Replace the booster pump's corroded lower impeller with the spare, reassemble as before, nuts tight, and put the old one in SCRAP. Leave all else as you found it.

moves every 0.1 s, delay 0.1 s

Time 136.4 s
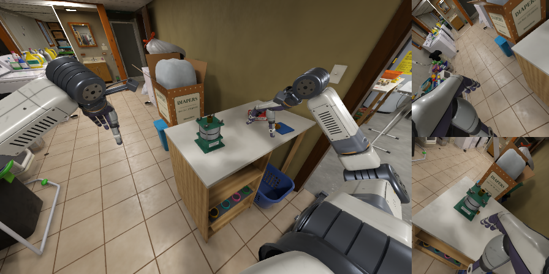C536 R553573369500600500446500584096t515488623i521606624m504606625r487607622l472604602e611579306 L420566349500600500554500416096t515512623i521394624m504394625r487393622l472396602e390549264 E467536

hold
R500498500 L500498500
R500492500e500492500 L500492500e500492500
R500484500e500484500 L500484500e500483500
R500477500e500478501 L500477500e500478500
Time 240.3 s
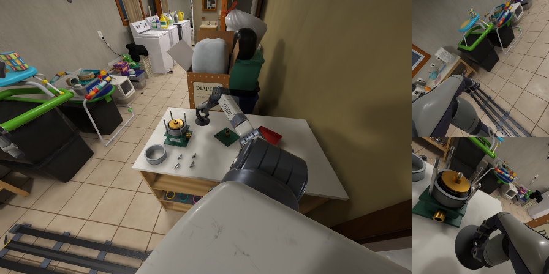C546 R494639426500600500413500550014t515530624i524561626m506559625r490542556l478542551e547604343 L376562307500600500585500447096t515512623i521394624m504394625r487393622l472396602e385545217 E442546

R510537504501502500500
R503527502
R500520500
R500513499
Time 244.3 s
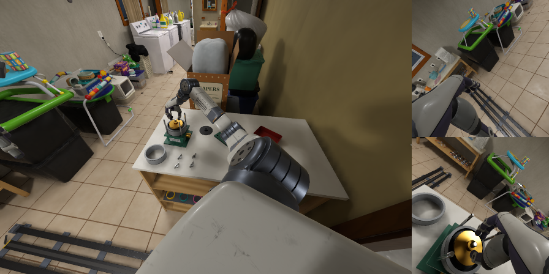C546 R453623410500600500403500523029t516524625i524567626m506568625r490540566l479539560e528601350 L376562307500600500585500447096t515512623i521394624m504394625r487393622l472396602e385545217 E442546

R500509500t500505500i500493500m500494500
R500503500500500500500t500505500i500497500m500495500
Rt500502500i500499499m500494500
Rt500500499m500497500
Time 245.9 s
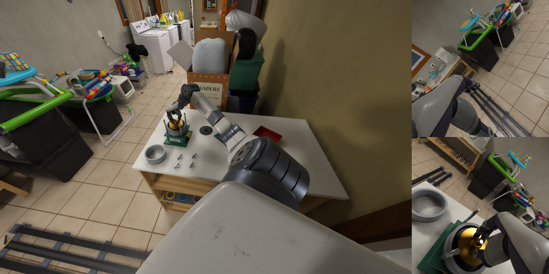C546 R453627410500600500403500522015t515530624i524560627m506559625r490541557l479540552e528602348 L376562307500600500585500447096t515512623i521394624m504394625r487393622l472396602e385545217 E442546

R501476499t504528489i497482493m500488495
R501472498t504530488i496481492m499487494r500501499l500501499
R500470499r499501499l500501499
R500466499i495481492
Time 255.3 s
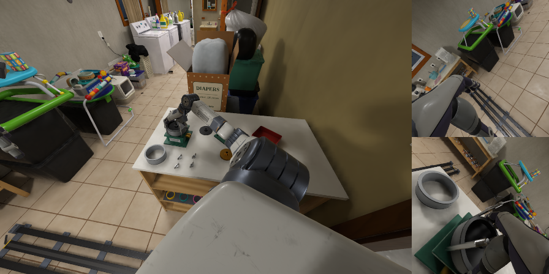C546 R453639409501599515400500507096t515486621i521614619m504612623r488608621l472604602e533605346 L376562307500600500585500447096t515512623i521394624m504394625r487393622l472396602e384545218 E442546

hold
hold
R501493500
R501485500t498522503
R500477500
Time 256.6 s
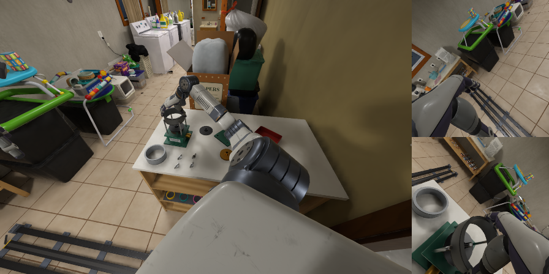C546 R453615409501599516400500507096t515486622i522614619m504612623r488608621l472604602e532598351 L376562307500600500585500447096t515512623i521394624m504394625r487393622l472396602e385545217 E442546

R501477499
R508482496500502500500
R518490493500505500500
R532496487500509500500t496519503m500484502r501492502
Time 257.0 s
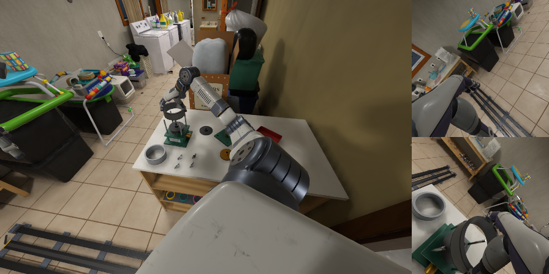C546 R456606408501599516400500510096t515486622i522614619m504612623r488608621l472604602e533595353 L376562307500600500585500447096t515512623i521394624m504394625r487393622l472396602e385545217 E442546

R542498483500512500500e539511484
R547500480500514500500e539514478
R545502481500515500500e534516476
R538505484499511499500e526515477
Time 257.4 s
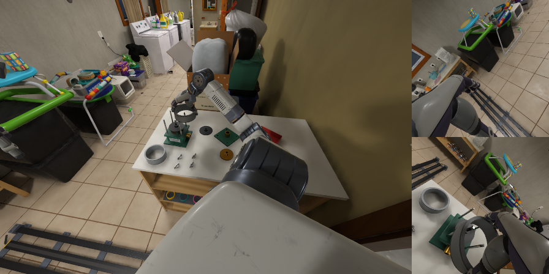C546 R473606400503599516404499527096t515486621i522614619m504612623r488607621l472604602e547599347 L376562307500600500585500447096t515512623i521394624m504394625r487393622l472396602e384545217 E442546

R529511488499507499500
R521522492500505500500
R517534493500504500500
R516543493499504500500t496518502r501491502
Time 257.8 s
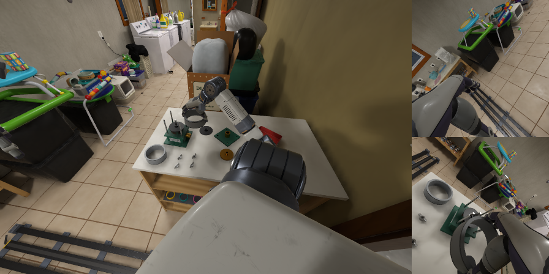C546 R485613396505599515407499538096t515486621i522614619m504612623r488607621l472604602e556606337 L376562307500600500585500447096t515512623i521394624m504394625r487393622l472396602e385545217 E442546

R515548493499504499500
R514551494500504499500
R513552494501504500500
R512550495500504500500
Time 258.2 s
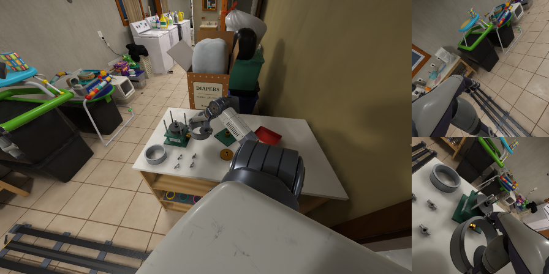C546 R491633393507599514410500543096t515487622i522614619m504612623r488607621l472604602e560615324 L376562307500600500585500447096t515512623i521394624m504394625r487393622l472396602e384545217 E442546

R511548495500503500500
R507538497
R503529498
R500519500
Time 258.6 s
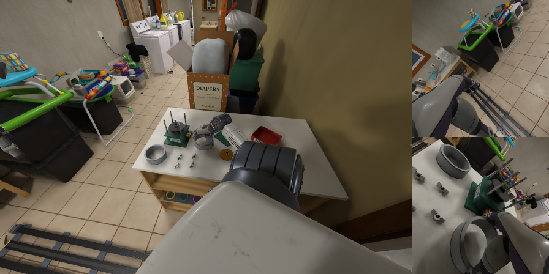C546 R495652391507599514411500546096t515487622i522614619m504612623r488607621l472604602e562620312 L376562307500600500585500447096t515512623i521394624m504394625r487393622l472396602e384545217 E442546

R499514500
hold
R500501500t497517502i499481506m500483502r501490503
hold
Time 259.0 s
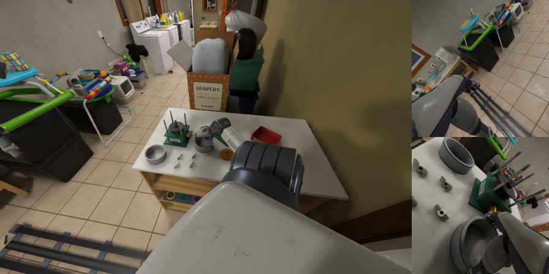C546 R495657391507599514411500546096t515487622i521614619m504612623r488607621l472604602e561621311 L376562307500600500585500447096t515512623i521394624m504394625r487393622l472396602e385545218 E442546

R500501500500501500500
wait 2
R500502500t498513502i499486505m500487502r501492502
Rt499504501i500495502m500496501r500497501
Rt500499499i500501499m500501499r500501499l500501499
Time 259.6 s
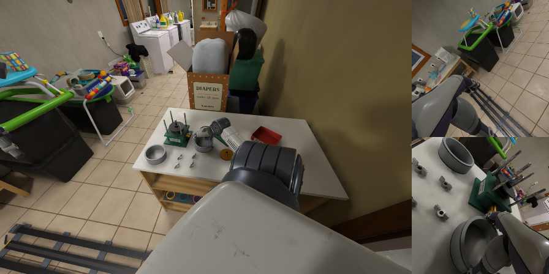C546 R495657392508599514412500547096t515486622i521615619m504612623r488608622l472604602e561621311 L376562307500600500585500447096t515512623i521394624m504394625r487393622l472396602e385545218 E442546

Rt500497498i500502498m500503498r500503498l500503498
R500502500t500495497i500504497m500504497r500505497l500506496
R500500500t500487493i500514489m500513490r500517489l500512491
R500492500t500485491i500512491m500511491r500514490l500511491
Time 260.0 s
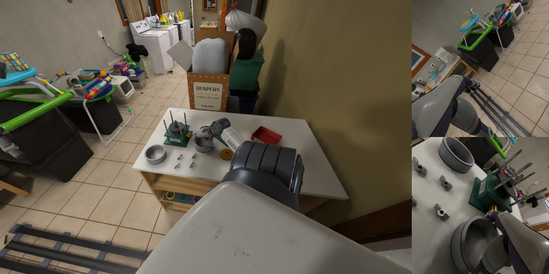C546 R495657391508599514412500547096t515481619i521619615m504617620r487613619l472609599e561621311 L376562307500600500585500447096t515512623i521394624m504394625r487393622l472396602e385545217 E442546

R500483500t499490493i500504497m500506494l499509492
R500474500t500496496i500497502r500503497l499505495e501497506
R500472500i500496503l499503497
R500481500
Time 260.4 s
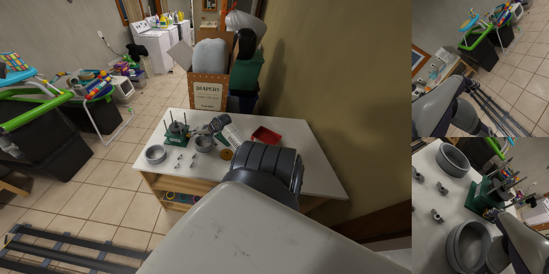C546 R495649391507599514412500547096t515468611i521626610m504625612r487625609l471620589e561620312 L376562307500600500585500447096t515512623i521394624m504394625r487393622l472396602e385545217 E442546

hold
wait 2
R500500500t500501501i500499501
Rt500504504i501495505m500497503r500491504l500499501
Rt502510508i502487510m501491507r500459507l501479514
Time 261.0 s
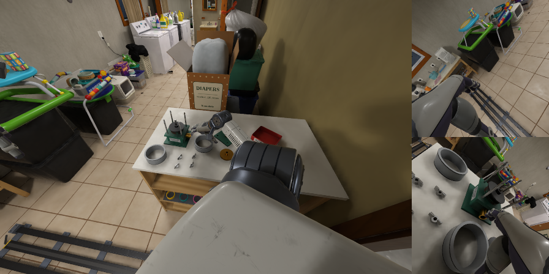C546 R495646391507599514412500547096t515468611i521624612m504625612r487626609l470621588e562619314 L376562307500600500585500447096t515512623i521394624m504394625r487393622l472396602e385545217 E442546

Rt501515509i502486509m502485510r501424483l505443514
Rt501515508i501487507m502485509r502431459l508425484
Rt501510505m501490506r500463455l506446457
Rt500505502r501491474l503479461
